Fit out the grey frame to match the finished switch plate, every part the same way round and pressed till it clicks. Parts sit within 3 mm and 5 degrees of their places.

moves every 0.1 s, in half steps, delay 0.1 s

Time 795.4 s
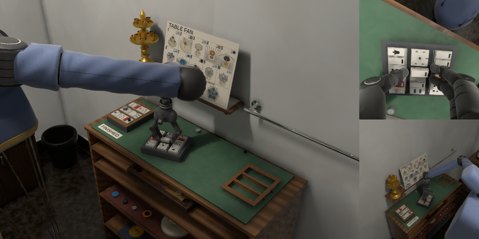C535 R480793636497600502408497538050t500463676i515536678m485536678e502663537

R481454507502500508500
R456460518507502519500
R452486517506502520500
R467518512505500515500
R485540505
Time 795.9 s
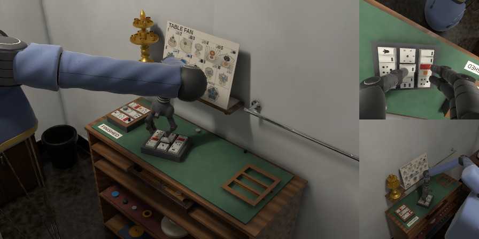C535 R473786639486599506409485538051t500462676i515536678m485536678e503662535

R494540501
R496536500e496516507
R493538500t500497502
R494538499t500494503
R494528499t500493504
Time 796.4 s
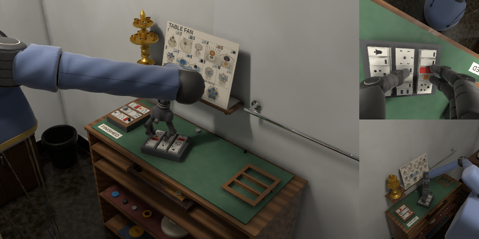C535 R472793640487599506409485539046t500467674i515536678m485536678e501666537

R494520499t500491504
R494508499t500490505
R494498499t500489505
R495488497t500489504
R497486498t500489503
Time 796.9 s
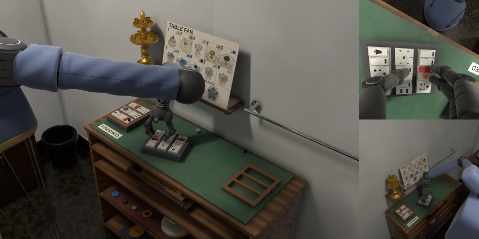C535 R472792640486599506409485538049t500464677i515536678m485536678e501666537

hold
Rt500498500
Rt500505498
Rt500506497
R499490502t500509498i500495500m500495500
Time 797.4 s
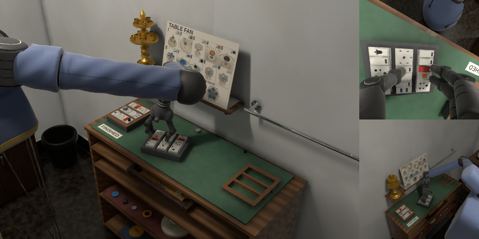C535 R472790639484599506409483538054t500459678i515536678m485536678e502665535

R502478504500502500500t500507499
R521472515501512494500m500496500
R552478534502528485500t500503499m500498500
R573486550506548475500t500508498i500494499m500494499e498496518
R584492559513564468500t500501500i500500501m500500501e497504517
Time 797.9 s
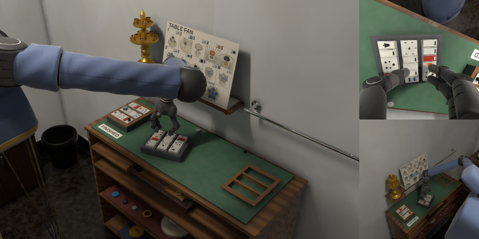C535 R483786646496599511418490556040t500468676i515530678m485530678e502663537

R589496562520574463500i500501500m500501500e495512516
R588498559528576463500
R583504556531570465500
R574516551532558471500
R562524541528546477500
